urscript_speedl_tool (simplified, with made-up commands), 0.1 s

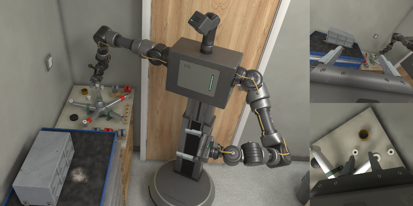R -418 1232 1653, -42 89 15, 33 0 94, 41. L 163 877 782, -92 7 38, 36 -23 90, 110. Base. Camera 1360, 3 64 76, 100 -4 0

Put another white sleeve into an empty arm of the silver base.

right: speedl(in_tool([-0.025, -0.083, 0.178, 0.03, 0.01, -0.06]), a=5)
right: rq_move(161)
left: speedl(in_tool([0.000, 0.000, 0.000, 0.00, 0.00, 0.00]), a=5)
left: rq_move(0)
set_base([0.000, 0.000, 0.00])
